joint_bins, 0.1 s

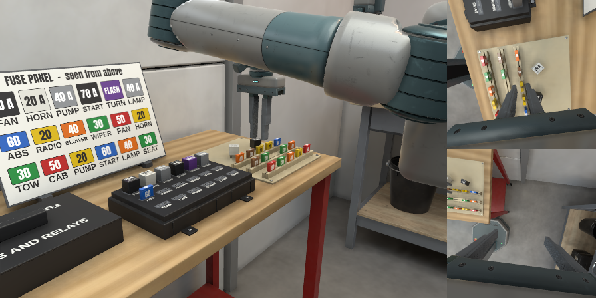R joints -4 119 24 116 -56 93 -145, 412 -441 1155, 0 0 -100, 0 -100 0, 128. L joints 100 11 -97 100 -81 83 0, 535 -50 937, -1 0 -100, 100 2 -1, 25. Torso joints 648. Base. Camera -34 766 1212, 62 -72 -31, -76 -65 1

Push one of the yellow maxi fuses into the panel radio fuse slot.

128 128 128 128 128 128 128 255 128 128 128 128 128 128 128 50 128 128 128 128
